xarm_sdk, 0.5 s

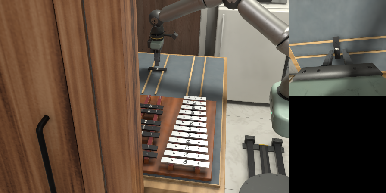R 680 -143 926, 0 0 -100, -4 100 0, 32. Base. Camera 348 1399 1714, 21 -82 -53, -97 -24 -3
arm.set_servo_cartesian([679.7, -143.0, 926.1, 179.8, -0.2, -177.9])
arm.set_gripper_position(244)
base.move(0.0, 0.0, 0.0)

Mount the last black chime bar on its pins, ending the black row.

arm.set_servo_cartesian([680.6, -145.1, 913.2, 180.0, -0.1, -178.0])
base.move(0.0, 0.1, 0.0)
